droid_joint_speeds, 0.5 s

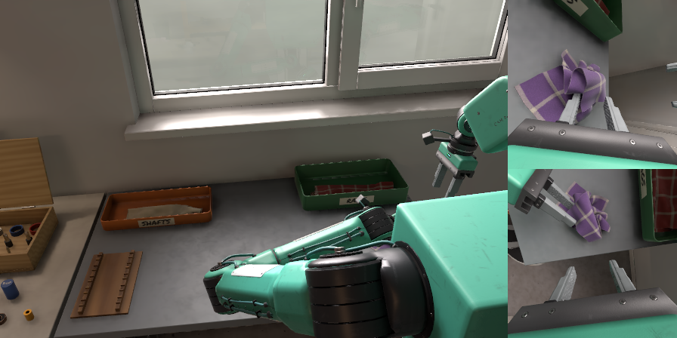R joints 89 50 -89 108 95 -82 -29, 559 -201 152, -1 18 -98, 100 -5 -2, 59. L joints 48 26 -74 117 24 -56 91, 527 -80 51, 51 -62 -60, -16 -75 64, 41. Torso joints 577. Base. Camera -316 417 829, 85 -10 -52, -14 -99 -4

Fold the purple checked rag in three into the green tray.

[0.00, 0.00, 0.00, 0.00, 0.00, 0.00, 0.00, 0.47, 0.00, -0.02, 0.00, -0.02, 0.00, 0.00, 0.00, 0.63, 0.000, 0.000, 0.000, 0.000]
